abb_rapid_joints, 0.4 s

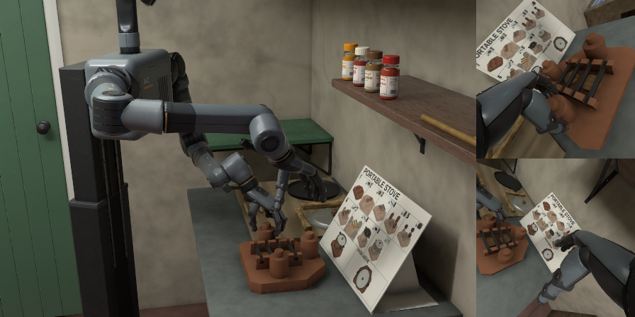R joints 59 76 -60 91 110 -52 -35, 631 -293 315, 0 0 -100, 58 81 0, 96, tips 17 -13 122, 29 106 123, 6 107 125, -18 107 121. L joints 9 13 -54 97 -15 -69 57, 479 -9 93, 0 1 -100, -100 8 0, 59, tips 17 -9 124, 27 -85 125, 6 -85 125, -13 -40 66. Torso joints 815. Base. Camera 888 -1569 845, -29 91 -31, 96 29 -3
T_ROB_R: MoveAbsJ [58.9,75.6,-60.5,90.8,109.9,-52.3,-34.9], vmax, fine, tool0;
T_ROB_R: g_MoveTo 96.0;
T_ROB_R: Set_thumb [16.9,-12.8,121.9];
T_ROB_R: Set_index [29.1,106.0,123.5];
T_ROB_R: Set_middle [5.6,107.1,124.6];
T_ROB_R: Set_ring [-18.0,106.9,121.0];
T_ROB_L: MoveAbsJ [9.2,13.5,-53.6,97.0,-15.2,-69.4,56.9], vmax, fine, tool0;
T_ROB_L: g_MoveTo 59.3;
T_ROB_L: Set_thumb [16.9,-8.9,123.7];
T_ROB_L: Set_index [27.0,-84.6,124.7];
T_ROB_L: Set_middle [5.6,-84.7,124.8];
T_ROB_L: Set_ring [-13.1,-40.0,66.4];
Set_torso [815.4];
Set_base [0.0,0.0,0.0];

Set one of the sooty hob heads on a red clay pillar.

T_ROB_R: MoveAbsJ [59.0,75.7,-60.5,91.0,109.7,-52.2,-34.6], vmax, fine, tool0;
T_ROB_R: Set_thumb [16.8,-12.7,121.9];
T_ROB_R: Set_index [29.1,105.9,123.5];
T_ROB_R: Set_middle [5.6,107.0,124.6];
T_ROB_R: Set_ring [-18.0,106.8,121.1];
T_ROB_L: MoveAbsJ [5.7,18.9,-49.8,110.1,-12.7,-76.4,53.6], vmax, fine, tool0;
T_ROB_L: g_MoveTo 58.8;
T_ROB_L: Set_thumb [16.9,-8.7,123.7];
T_ROB_L: Set_middle [5.6,-84.8,124.7];
T_ROB_L: Set_ring [-13.3,-40.2,65.8];
Set_base [0.0,0.1,0.0];
